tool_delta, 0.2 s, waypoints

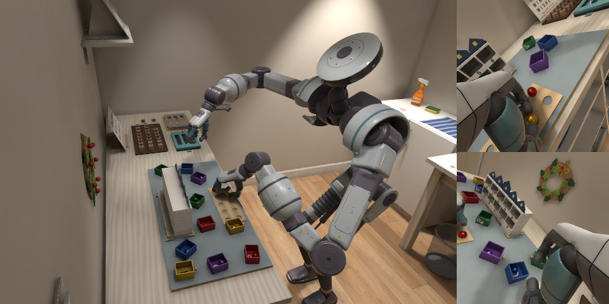R -120 757 1374, -9 99 -11, -65 -14 -74, 18, tips 24 32 133, 25 85 135, 9 55 92. L 40 891 1129, -2 100 1, 98 2 -20, 11, tips 24 -36 133, 26 -80 135, 9 -55 92. Base. Camera 909, 3 51 86, 100 -5 0

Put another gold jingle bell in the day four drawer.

R500500500500500500499t500500500i501500499m500500500 L500500500500500500497t500499500i500505500m500500500 B500500500
